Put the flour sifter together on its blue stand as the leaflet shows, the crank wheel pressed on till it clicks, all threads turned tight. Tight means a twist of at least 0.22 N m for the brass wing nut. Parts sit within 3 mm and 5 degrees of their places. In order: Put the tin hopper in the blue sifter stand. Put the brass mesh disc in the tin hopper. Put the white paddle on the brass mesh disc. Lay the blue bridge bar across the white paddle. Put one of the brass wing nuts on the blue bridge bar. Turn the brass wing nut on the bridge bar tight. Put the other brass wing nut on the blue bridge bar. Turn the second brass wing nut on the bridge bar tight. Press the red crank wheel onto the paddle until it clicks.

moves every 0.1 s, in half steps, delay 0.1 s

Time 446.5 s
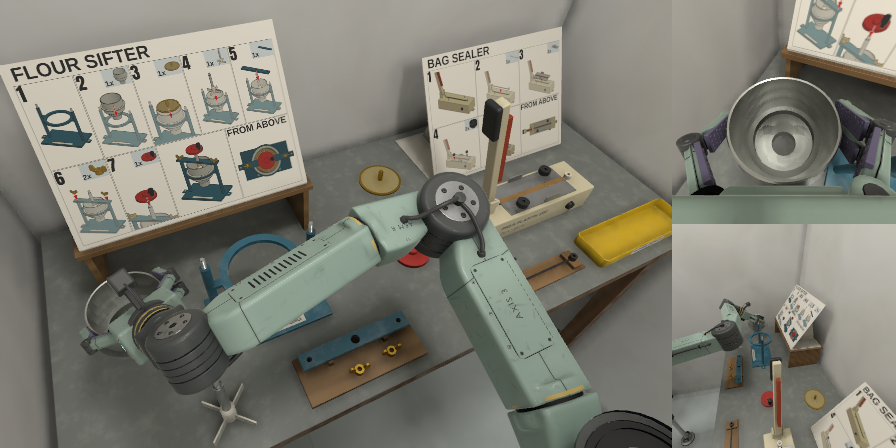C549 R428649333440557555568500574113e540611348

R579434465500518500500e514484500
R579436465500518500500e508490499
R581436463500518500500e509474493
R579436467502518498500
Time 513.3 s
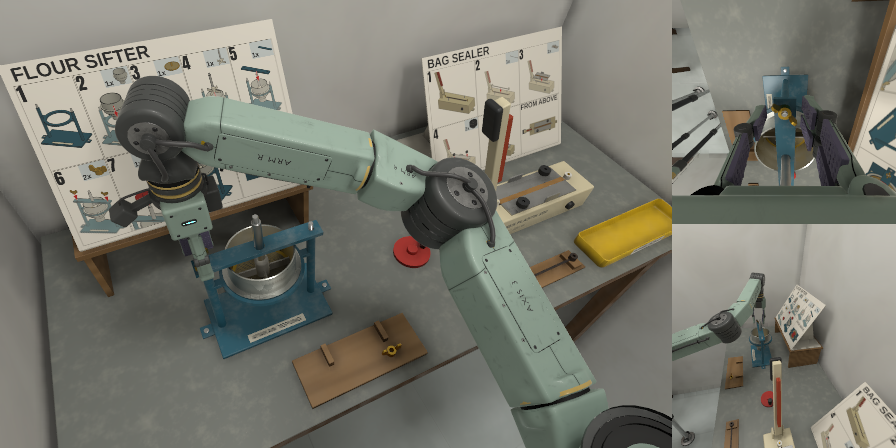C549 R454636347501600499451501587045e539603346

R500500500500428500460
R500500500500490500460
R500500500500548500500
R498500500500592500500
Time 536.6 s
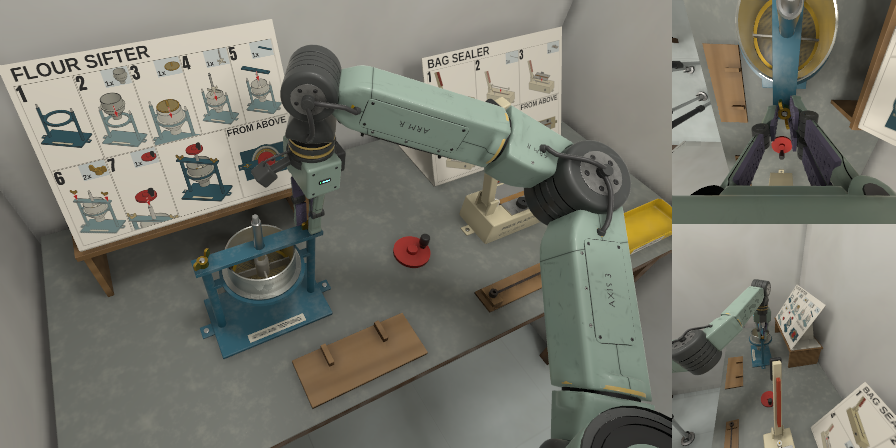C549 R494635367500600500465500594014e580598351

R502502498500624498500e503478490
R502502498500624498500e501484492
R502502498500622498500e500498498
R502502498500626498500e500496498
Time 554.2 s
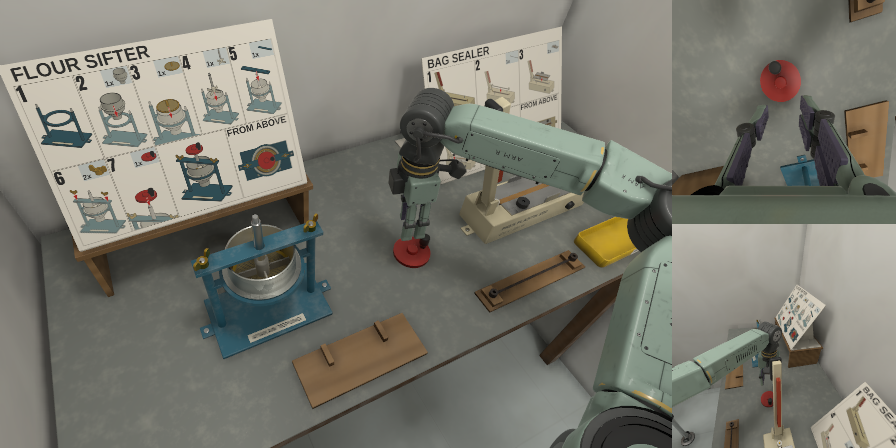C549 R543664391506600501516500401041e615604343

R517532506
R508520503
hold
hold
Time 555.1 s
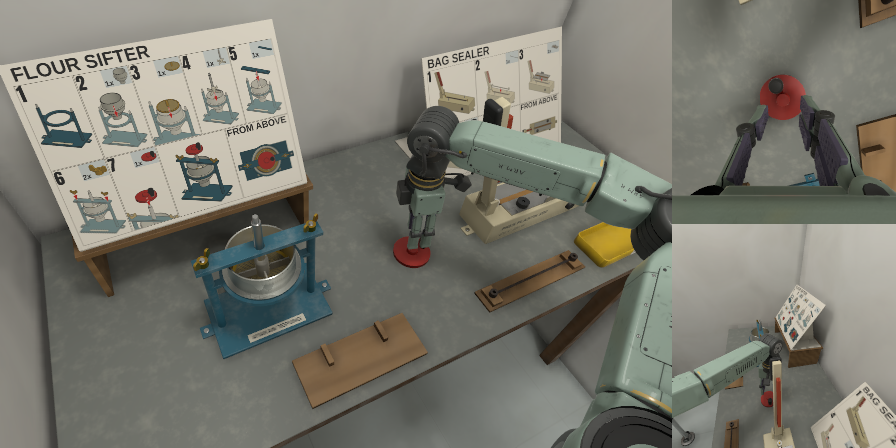C549 R547672392507600500512500401041e618609343

R504544502
R502536502502500500469
R502526500
R502518500
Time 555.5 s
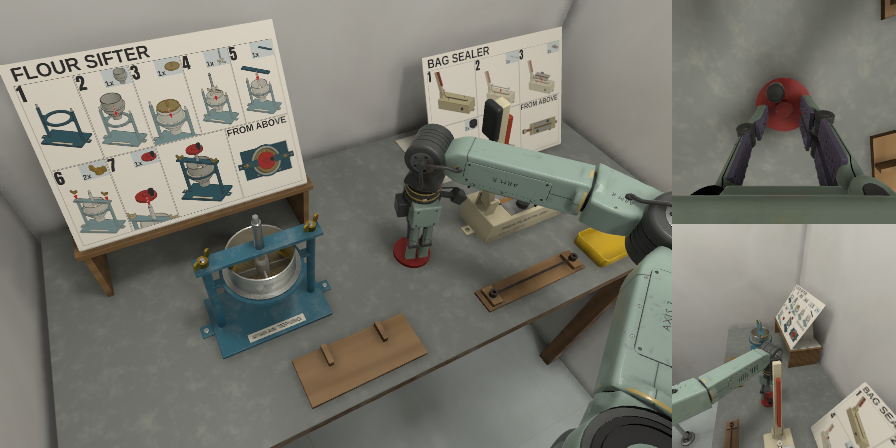C549 R547681393507600501512500401040e619613344

hold
R500502500
hold
hold
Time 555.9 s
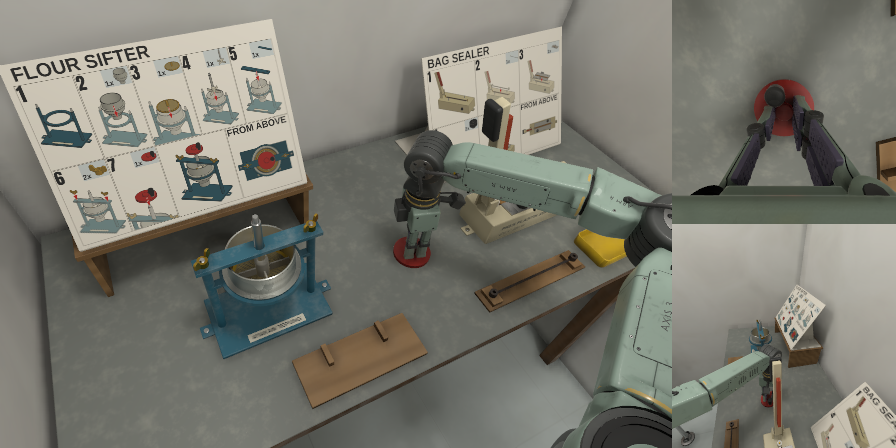C549 R547684393507600501512500401023e619613344

R500486500
R498470500500498500500
R492448497500490500500
R479434490500476500500
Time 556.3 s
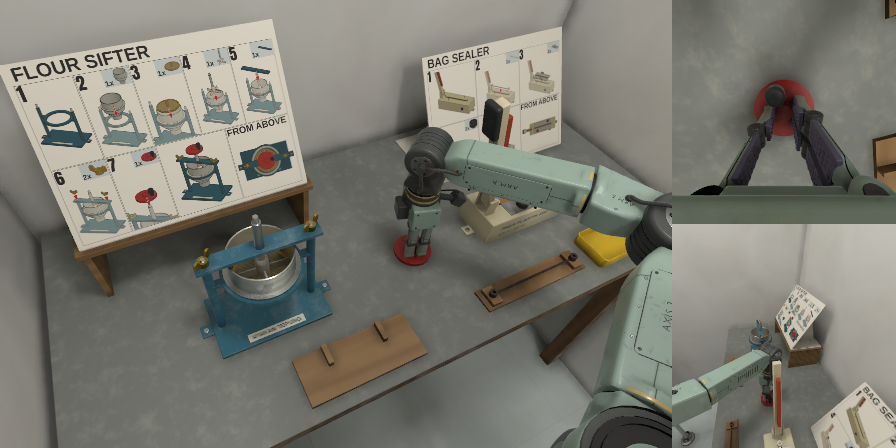C549 R547681393507600501513500401022e619612343

R462422482500456500500e480474504
R447418474500440500500
R437416471498428500500
R434416469500424500500
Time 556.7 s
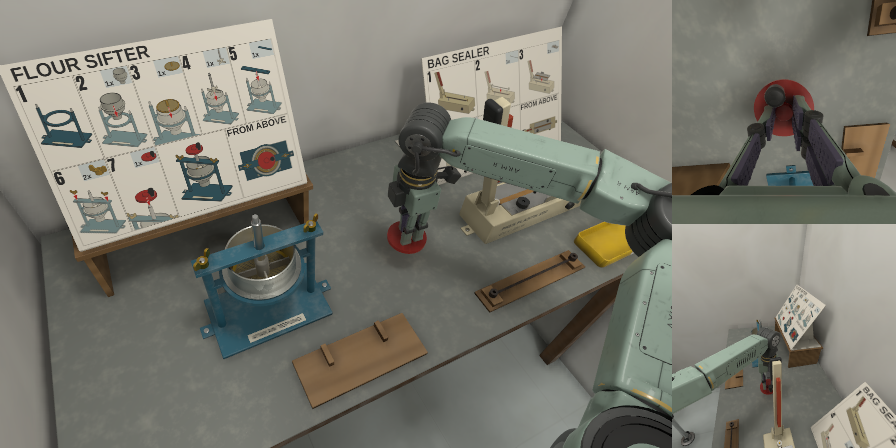C549 R540666389506600503540501408022e616606344

R436418469500426500500
R436416469500426500500
R434414469500424500500
R436416469500424500500
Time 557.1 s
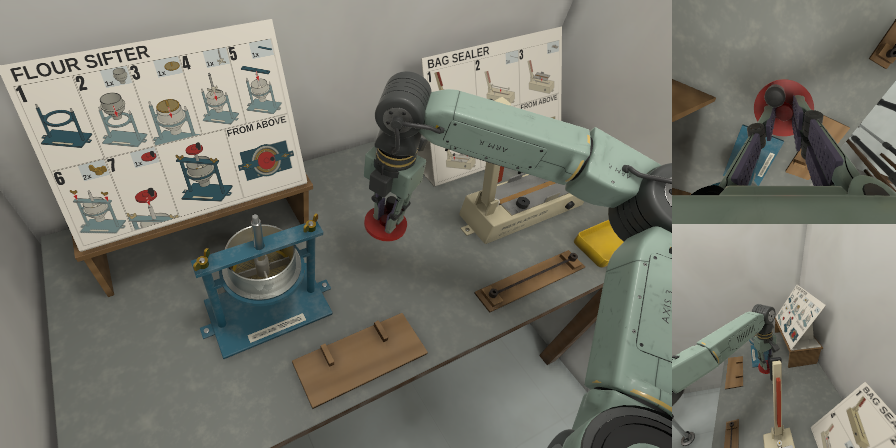C549 R527648383504600506582500443022e607600345

R438416468500426500500
R436412467500424500500
R438416466500424500500e437484509
R436414467500422500500
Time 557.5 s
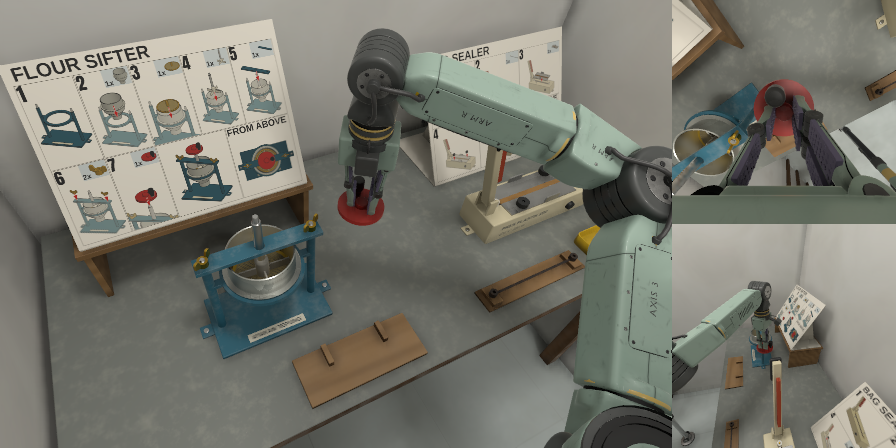C549 R513630376500600507600500493022e596595347

R434424467500426500500
R430434465500426500500
R419458460500424500500
R409478453500422500500
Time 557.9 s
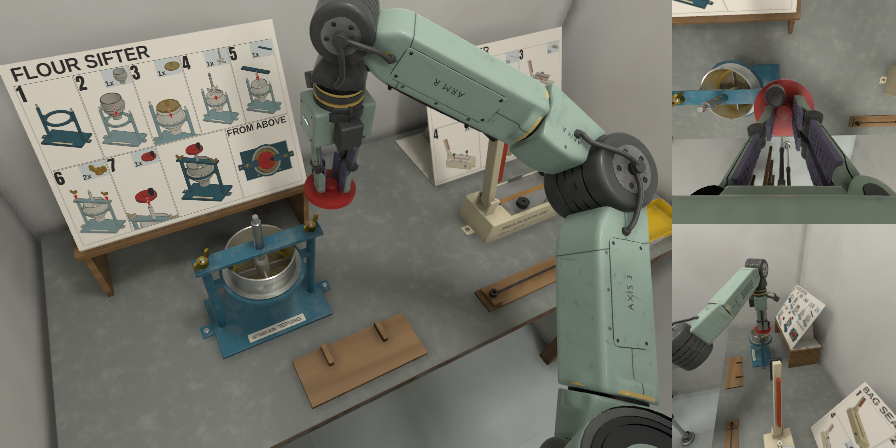C549 R500614369497600506589500547022e581591348

R404496452500426500500
R407502454500430500500
R428510465500446502500
R453516479500466502500
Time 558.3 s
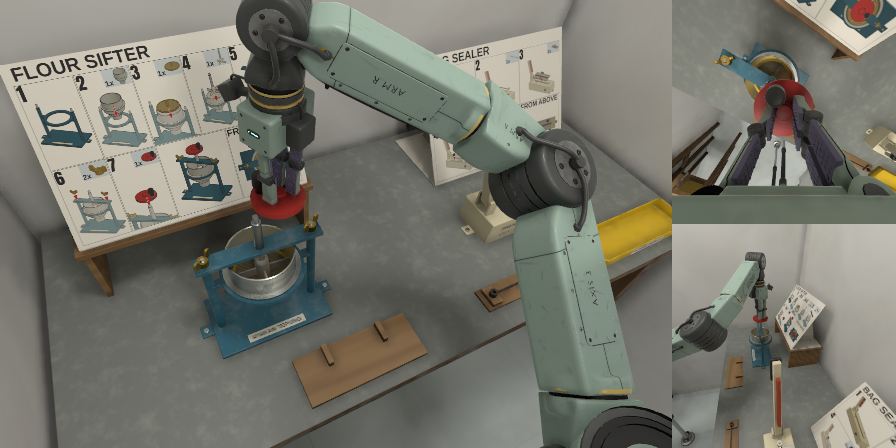C549 R480611360495600503552500586022e563592348

R481516492500484502500
R494512497
hold
hold
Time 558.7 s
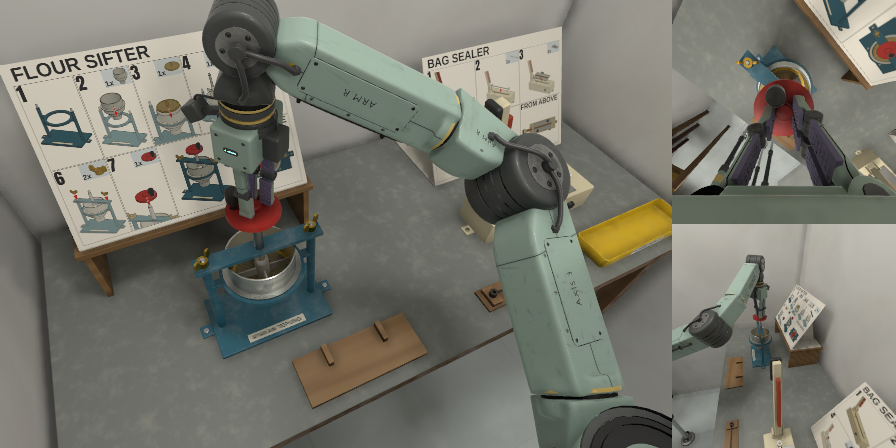C549 R474614357494600502537500593022e558594348

hold
R500504502
R500508502502500498500
R500512502
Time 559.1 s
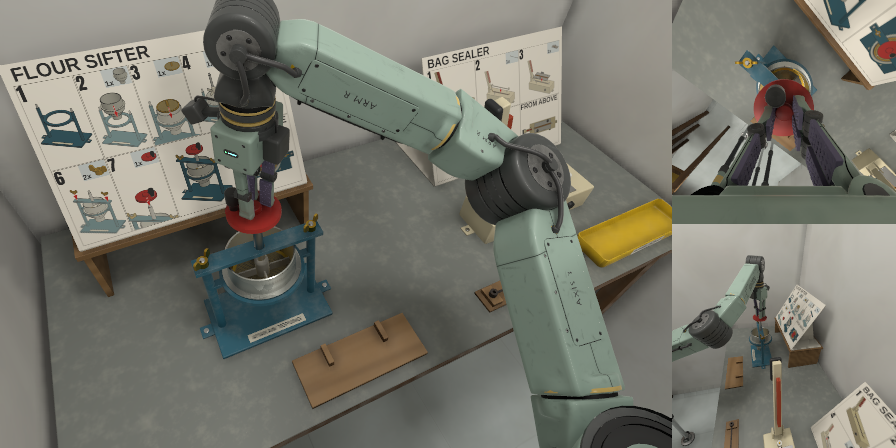C549 R474615357494600502537500593022e558594348

R500512500
R500512500
R500512500
R500512500
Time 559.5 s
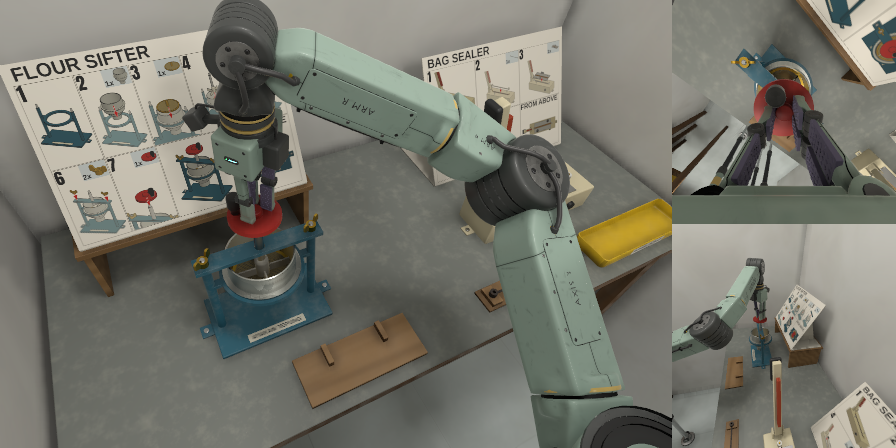C549 R474617357495600503537499593022e559595349

R500510500
R500506500
hold
hold
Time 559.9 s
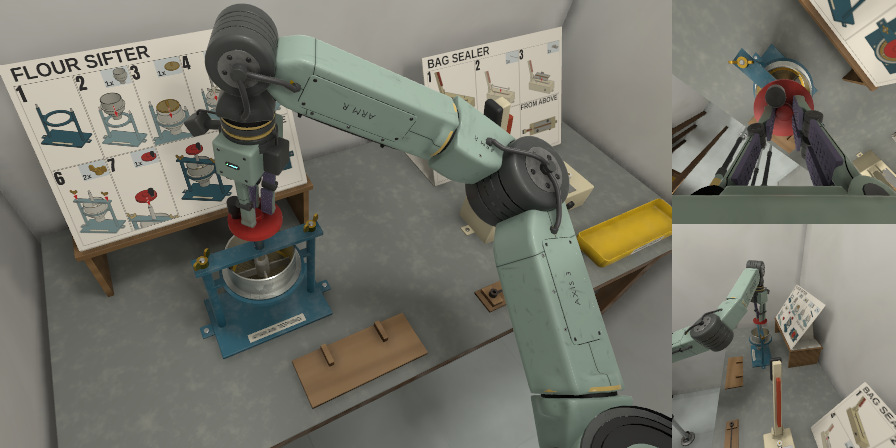C549 R474619357494600503537499593022e559596349

R500502500
R500506500
R500510500
R500514500
R500520500498500498500
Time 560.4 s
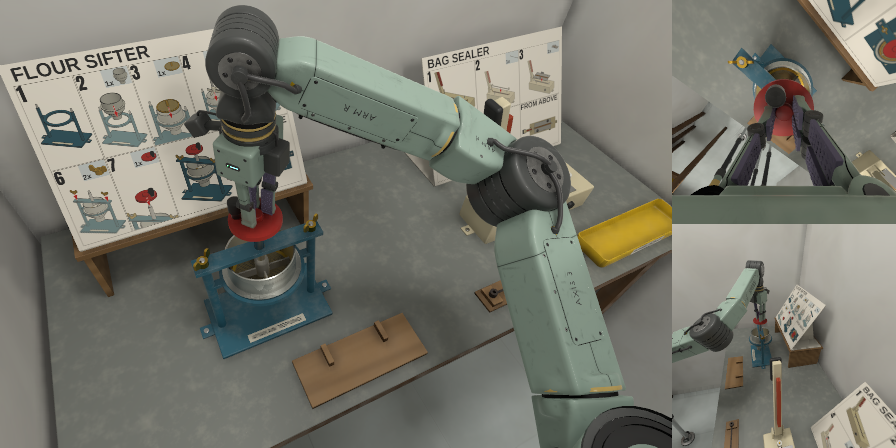C549 R474619357494600504537498593022e560596349

R500524500
R498526500
R498528500
hold
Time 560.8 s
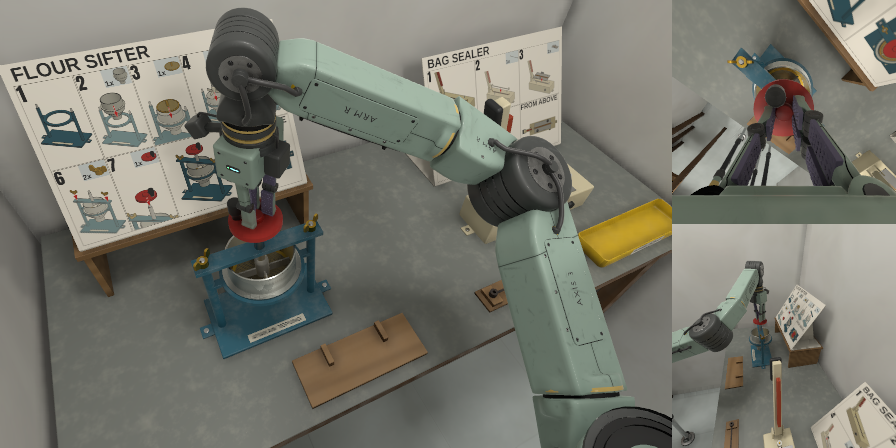C549 R474620357494600505537498593022e560596350

hold
R498516502
R498506502496500498510
R498504500498500498508
R500502500
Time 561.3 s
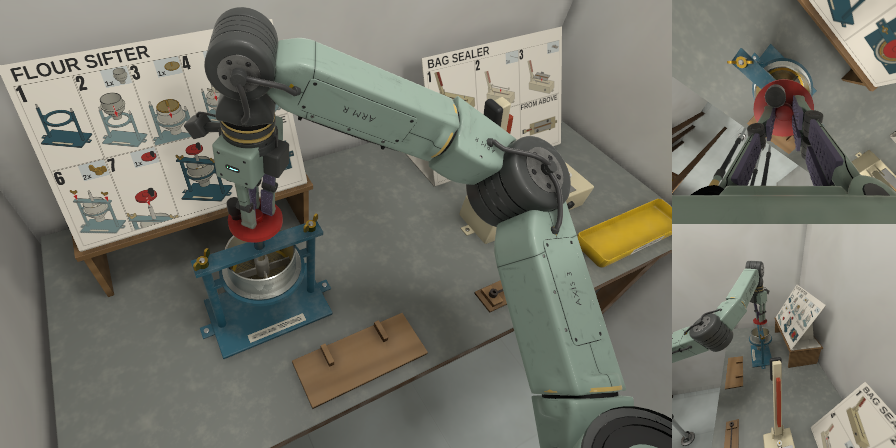C549 R474620357495600504537498593023e559596349

R500502500498500500500
R500498500498500500506
R500486500
R502470498
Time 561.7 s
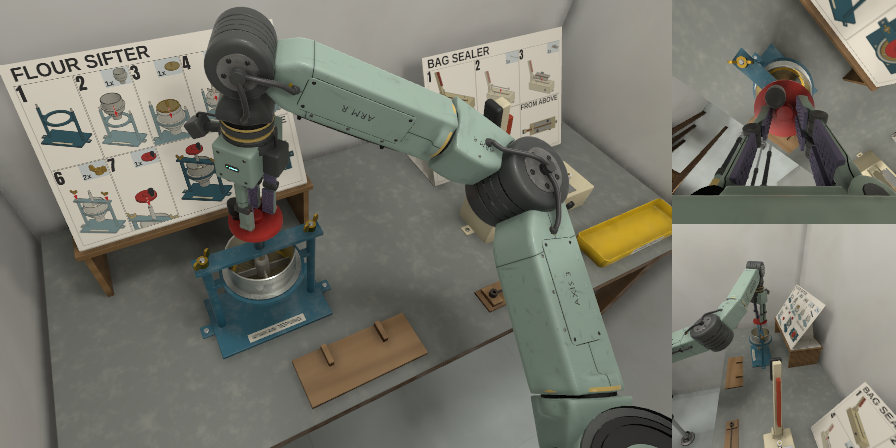C549 R474620357495600503537499593031e559596349

R507452493502500504500
R517446486503500512540
R537458468509500523540e569498509
R557480450514500535540
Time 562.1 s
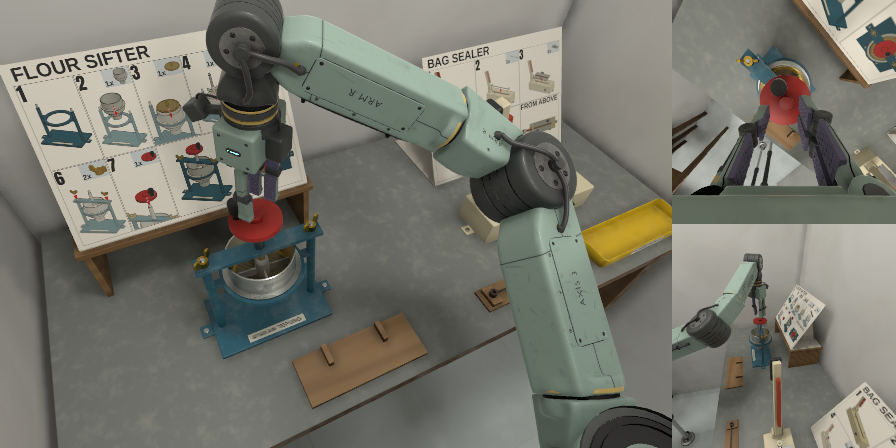C549 R475611355491600505537499593039e561592348

R570492438517500542540
R573496434515500545540
R575498432515498545539
R575500432515498545500e616570498
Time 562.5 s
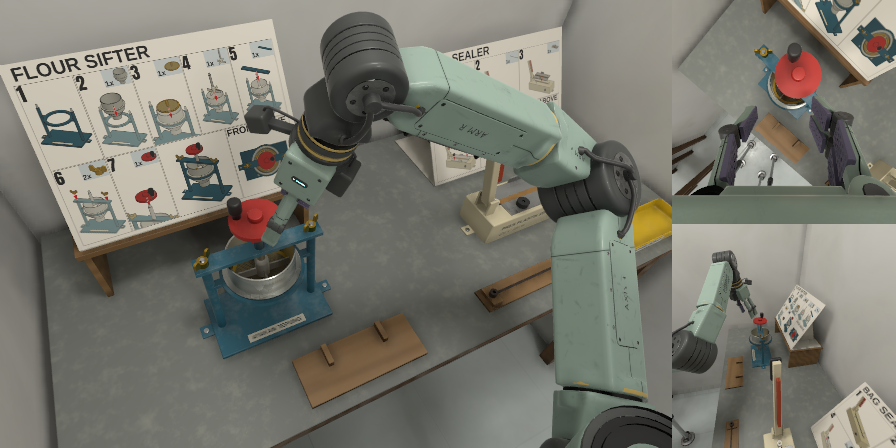C549 R489608343464592516538498593072e587598350

R575500432515500545500e608578492
R572500436513500543500e595580486
R557500450512498535500e571572486
R540500463509498525500e551556488
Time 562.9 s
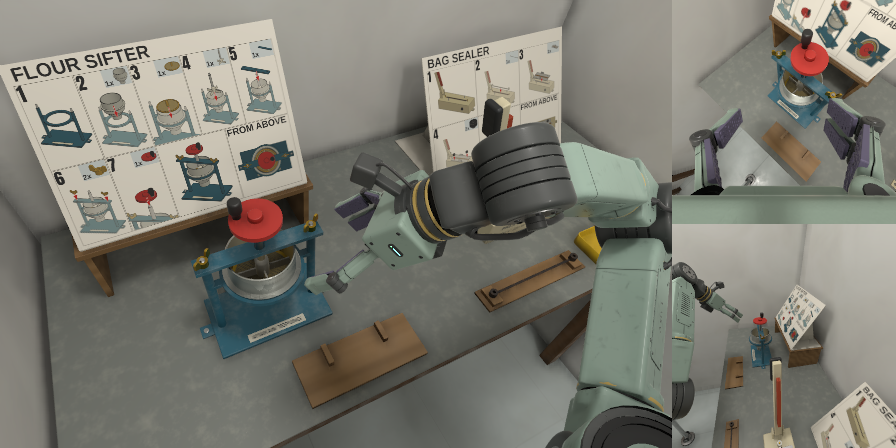C549 R504608329437573527538499593102e610612348

R522500480
hold
hold
hold
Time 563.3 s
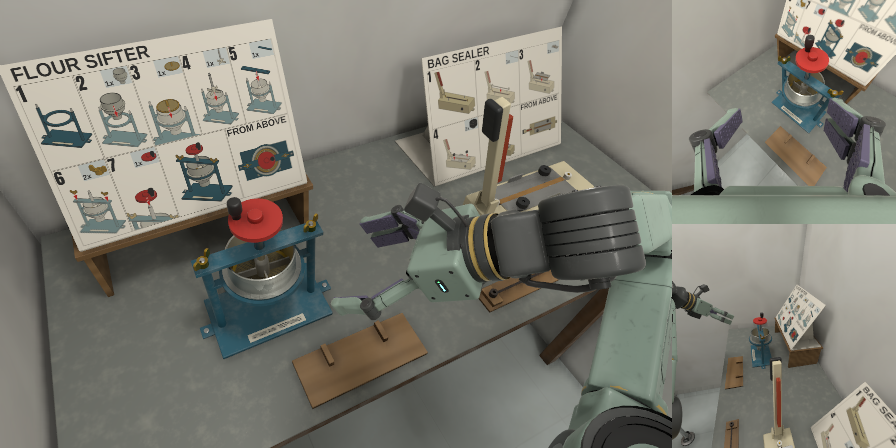C549 R510607324429564529538499593102e617619346

hold
hold
hold
hold
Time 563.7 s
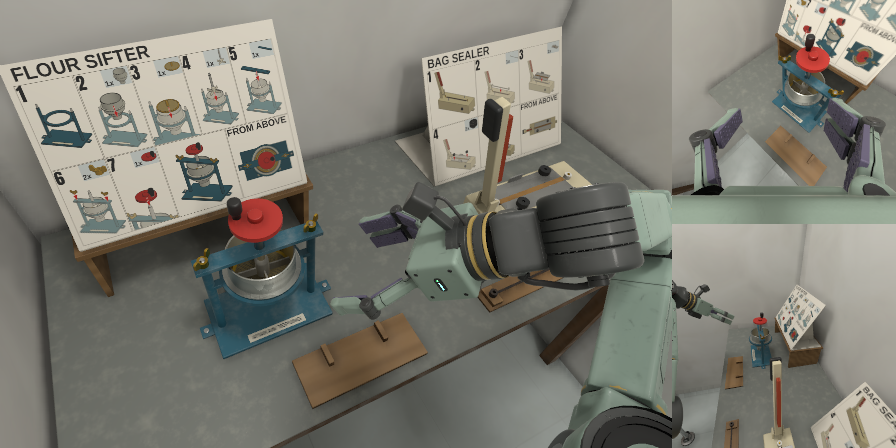C549 R509608324429565529537500593102e616619346

hold
hold
hold
hold
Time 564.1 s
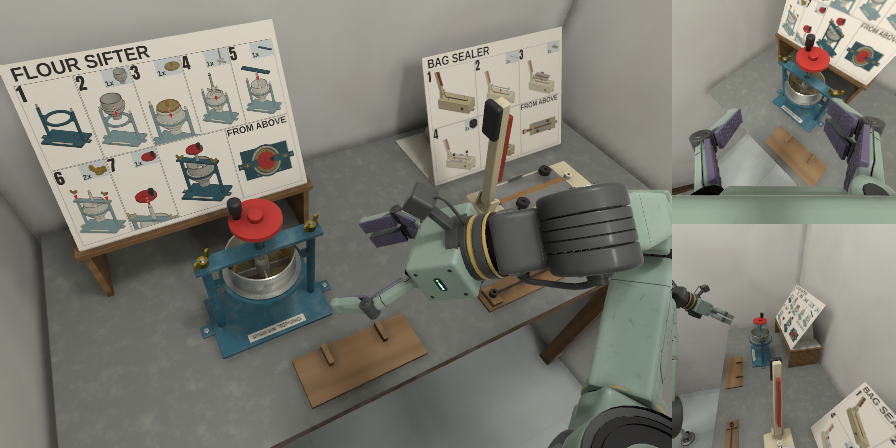C549 R509608324429565529537500593102e616619346

done
